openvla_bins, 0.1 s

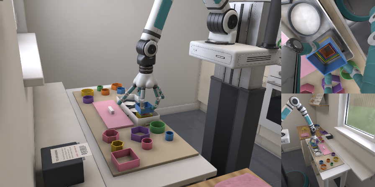R 19 49 1071, -2 94 34, 40 32 -86, 69, tips 0 -42 147, 107 -35 134, 25 35 147, -25 35 147, -107 -35 134. Base. Camera 496, 2 -94 -34

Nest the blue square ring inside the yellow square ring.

128 131 128 128 128 128 88 128 128 128 128 128 128 128 128 128 128 128 128 128 128 128 128 128 128
